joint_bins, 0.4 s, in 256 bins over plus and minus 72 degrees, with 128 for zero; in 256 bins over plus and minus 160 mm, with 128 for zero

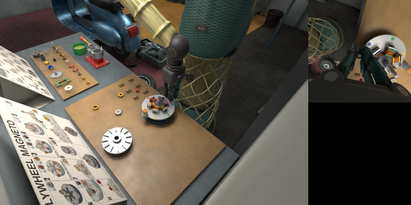R joints 119 22 54 122 -77 -57 17, 568 14 85, 0 0 -100, 94 -33 0, 15. Torso joints 681. Base. Camera 1115 207 655, -60 -30 -74, -48 88 3

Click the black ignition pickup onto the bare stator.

128 128 128 128 128 128 128 69 128 128 128 128
